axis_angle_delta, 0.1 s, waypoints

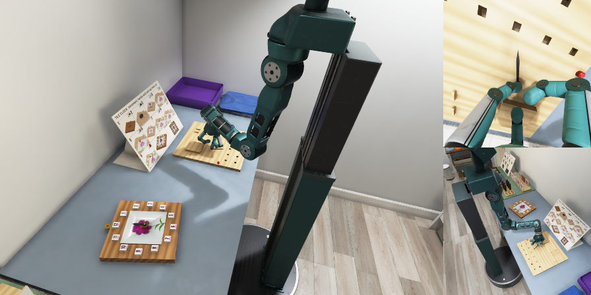R 329 -239 35, 0 0 -100, 19 98 0, 11, tips 0 2 152, 17 10 113, -17 10 112. Base. Camera 118 841 857, 12 -79 -60, -97 -21 9

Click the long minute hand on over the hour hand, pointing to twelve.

position: -1.0 0.1 0.1; rotation: -0.03 0.89 0.46 0.4; gripper: 1.1; thumb: 0.0 -0.4 0.2; index: 0.0 0.0 0.0; middle: 0.0 0.0 0.0
base: 0.0 0.0 0.0
